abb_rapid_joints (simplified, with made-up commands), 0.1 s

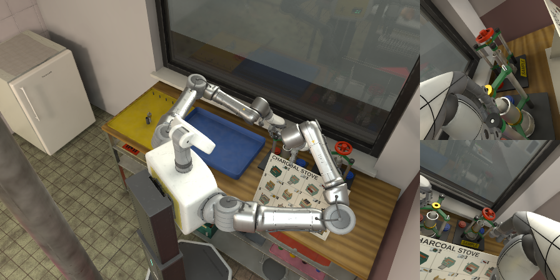R joints 81 66 -40 117 -104 101 -117, 533 -177 1255, 0 0 -100, 100 0 0, 104, tips 9 -10 133, 25 112 135, 6 113 135, -11 113 131. L joints 78 55 -82 107 62 -47 44, 696 104 1035, 0 0 -100, -80 60 -1, 18, tips 16 -33 134, 27 -67 135, 6 -65 134, -11 -44 69. Torso joints 777. Base. Camera -335 -732 2407, 39 55 -74, 81 -58 -1
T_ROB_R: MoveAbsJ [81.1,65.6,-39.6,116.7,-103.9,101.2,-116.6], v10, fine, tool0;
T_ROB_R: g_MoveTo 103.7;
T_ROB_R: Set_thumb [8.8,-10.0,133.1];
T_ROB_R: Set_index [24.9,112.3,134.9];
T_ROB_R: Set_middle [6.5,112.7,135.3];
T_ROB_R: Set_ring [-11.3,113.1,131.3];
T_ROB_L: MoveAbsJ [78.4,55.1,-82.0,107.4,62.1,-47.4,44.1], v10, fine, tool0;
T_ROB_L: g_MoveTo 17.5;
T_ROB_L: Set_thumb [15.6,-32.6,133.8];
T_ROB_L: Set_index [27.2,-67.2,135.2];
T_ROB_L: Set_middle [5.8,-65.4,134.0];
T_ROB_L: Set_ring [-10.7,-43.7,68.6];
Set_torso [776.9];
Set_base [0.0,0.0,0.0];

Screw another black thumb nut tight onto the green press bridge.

T_ROB_R: MoveAbsJ [81.0,65.7,-39.6,116.7,-103.9,101.1,-116.7], v10, fine, tool0;
T_ROB_R: Set_thumb [8.8,-9.9,133.1];
T_ROB_R: Set_middle [6.5,112.7,135.4];
T_ROB_R: Set_ring [-11.4,113.0,131.4];
T_ROB_L: MoveAbsJ [80.1,55.2,-82.5,104.3,74.9,-42.4,24.6], v150, fine, tool0;
T_ROB_L: g_MoveTo 1.9;
T_ROB_L: Set_thumb [20.6,-74.0,114.4];
T_ROB_L: Set_index [22.0,-44.7,126.3];
T_ROB_L: Set_middle [5.6,-48.2,124.9];
T_ROB_L: Set_ring [-10.8,-43.7,66.4];
